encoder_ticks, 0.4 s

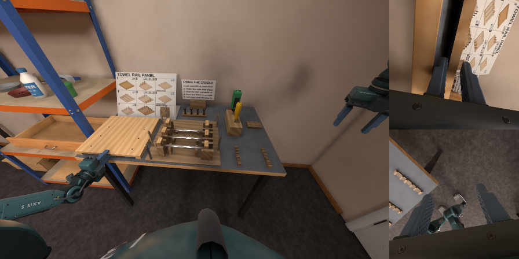R joints -47 131 27 63 127 -81 -155, 510 -494 261, -2 0 -100, -49 -87 1, 62. L joints 24 73 -75 85 -85 -45 75, 496 477 24, 99 -2 -11, 11 0 99, 20. Torso joints 361. Base. Head 5 40. Camera 114 7 539, 76 7 -64, 9 -100 0
1512,3543,2358,2763,3490,1122,287,62,2326,2877,1196,3010,1085,1540,2902,20,361,0,0,2048,2104,2503

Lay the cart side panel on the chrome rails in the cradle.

1512,3543,2358,2763,3490,1122,287,62,2334,2839,1199,2957,1047,1513,2932,20,361,0,0,2048,2104,2503
